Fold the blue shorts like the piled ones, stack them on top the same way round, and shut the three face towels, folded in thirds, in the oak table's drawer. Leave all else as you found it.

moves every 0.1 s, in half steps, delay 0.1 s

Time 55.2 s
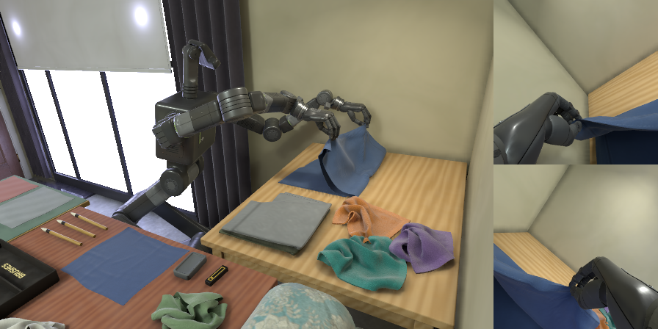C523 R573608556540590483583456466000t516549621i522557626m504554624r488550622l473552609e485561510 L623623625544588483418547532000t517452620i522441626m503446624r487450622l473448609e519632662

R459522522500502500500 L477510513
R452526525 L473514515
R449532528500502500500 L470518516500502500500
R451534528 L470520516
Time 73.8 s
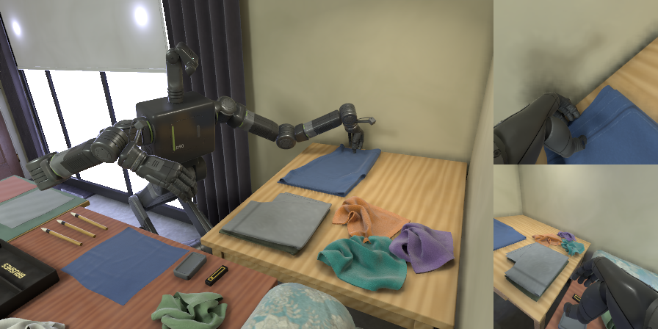C523 R449605455528590533591486462045t515517624i521577625m504577625r487577622l472579609e347593475 L619654632498600497442496419031t515475624i521431625m504427625r487430621l472428609e535633636

Lt503476490r500504500l500505500
L497500497t501488496i500509498m500507499r500506500l501506500
L497500497t501495499i500507498m500503500r500506500l501505500
Lt500496500i500507499r500505500l500504500
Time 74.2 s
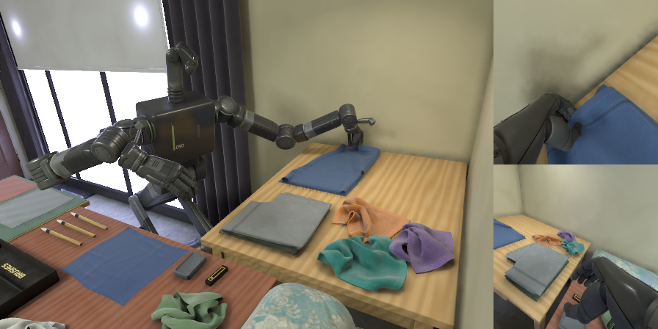C523 R449605455528590533591486462045t515517624i521577625m504577625r487577622l472579609e347593476 L618654632498600497442497418002t517455619i521439623m504437623r487435621l472433609e534633636

L496502495t500499501i500506499m500502501r500504500l500504500
Lt500498500i500507499r500503500
L494504496m500503500r500503500l500503500
L494504496t501490496i499511497m500505499r500503500
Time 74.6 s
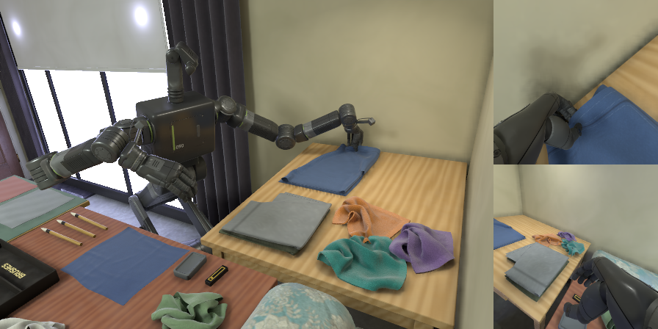C523 R449605455528590533591486462045t515517624i521577625m504577625r487577622l472579609e347593476 L618654631498600498442497418003t517456620i521439625m504438624r487440622l473439609e534634636

L493504494l500502500
Lt502481491i499516494m501507498r500503500
L496504495t503478489i500518493m501508497l500502500
L496504495t504473484i500522491m501510496
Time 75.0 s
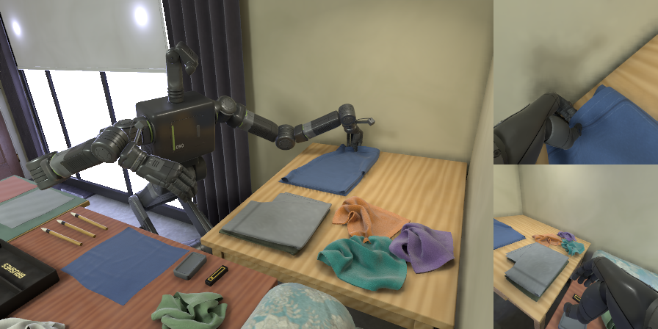C523 R449605455528590533591486462045t515517624i521577625m504577625r487577622l472579609e347593476 L618654631498600498442497418001t516456621i520440625m504440624r487442622l472441609e534634636

L495504493t504471483i499523490m500511496r501502499
L493504494t503471482r501503500l500501500
L494504496t502471483m500511496l500502500
Li493524489m501511495r500503500
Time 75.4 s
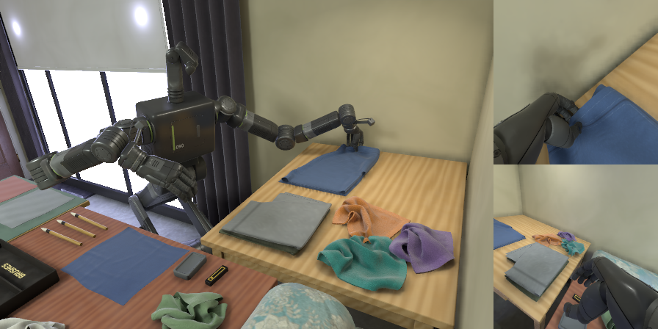C523 R449605455528590533591486462045t515517624i521577625m504577625r487577622l472579609e347593476 L617654630498600498442497418000t517454620i526441625m504442624r488444622l472442609e534634635

Lt504471482l500502500
Lt504471482i494525489m501511495r500503499l500502500
hold
Li495526489
hold
Lt505471482i496527488m502511495
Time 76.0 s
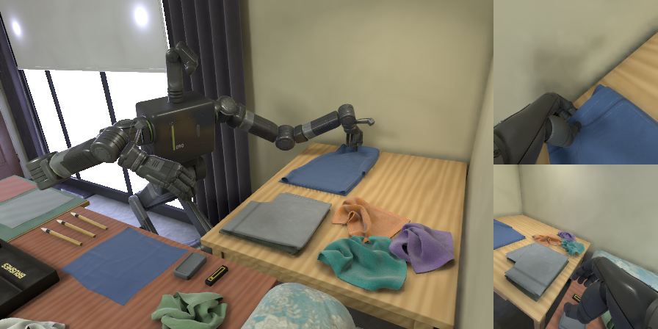C523 R449605455528590533591486462045t515517624i521577625m504577625r487577622l472579609e346593476 L617654630499600498442497418000t516453620i523440626m504443625r488447622l472446609e534634635

Ll500501500
L496504500
L497496497m501512495r500502500
L497486497500500500500t505470481
L496472495502500499500m500512494
L493460494503500497500i496528488
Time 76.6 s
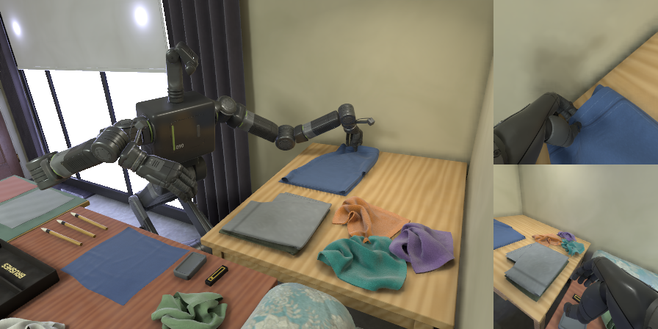C523 R450605455527590533591486462045t515517624i521577625m504577625r487577622l472579609e347593475 L617652629498600498442497418000t516453620i523439626m505443625r488448622l472447609e534634635

L492454490503500497500
L492454490503502497500i496528487m501512494l500501500
L491454488504502499500t505469481i497529487r500501500
L490456487506502498500
